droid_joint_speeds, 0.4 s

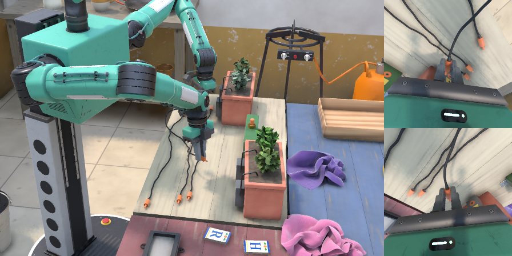R joints 105 2 -121 101 -87 61 -69, 498 67 96, 13 -4 -99, 26 97 -1, 13. L joints 25 101 -52 137 77 -65 98, 314 437 90, 0 0 -100, -82 57 0, 13. Torso joints 660. Base. Camera 1200 -1263 1066, -42 76 -50, 87 49 1

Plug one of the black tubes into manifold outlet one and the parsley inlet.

[-0.10, 0.04, 0.03, -0.18, -0.02, -0.05, -0.89, 1.00, 0.11, -0.63, 0.28, -0.28, -0.07, -0.59, -0.66, 1.00, 0.000, 0.000, 0.000, 0.000]
